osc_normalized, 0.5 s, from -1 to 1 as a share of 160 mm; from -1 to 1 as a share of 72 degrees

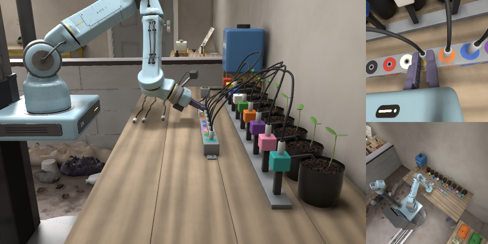R 594 -30 60, 88 -1 -47, 0 -100 1, 11. Base. Camera 529 -1087 359, 0 95 -31, 100 0 -1

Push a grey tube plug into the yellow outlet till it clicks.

[0.000, 0.000, 0.000, 0.002, 0.000, 0.002, 0.28, 0.000, 0.000, 0.000]
